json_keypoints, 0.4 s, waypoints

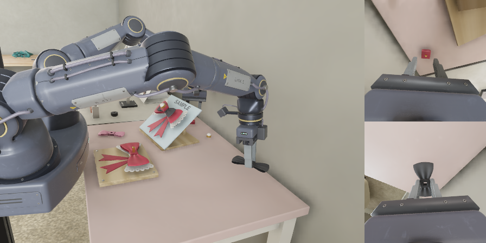R 660 -115 87, 11 -10 -99, 67 74 0, 25. L 613 412 54, 3 13 -99, -97 26 0, 42. Base. Camera 310 -743 467, 20 91 -36, 98 -19 5
{"right": {"points": [647.5, -103.9, 205.3, 645.0, -132.4, 86.6, 675.3, -98.6, 86.5]}, "left": {"points": [609.2, 395.4, 173.1, 583.1, 419.6, 54.3, 643.3, 403.5, 54.2]}, "base": [0.0, 0.0, 0.000]}

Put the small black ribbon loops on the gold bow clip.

{"right": {"points": [520.3, -31.8, 212.6, 521.3, -51.8, 93.9, 537.9, -40.7, 93.8]}, "left": {"points": [609.5, 395.3, 172.8, 583.5, 419.5, 54.1, 643.7, 403.5, 54.0]}, "base": [0.2, 0.1, 0.000]}
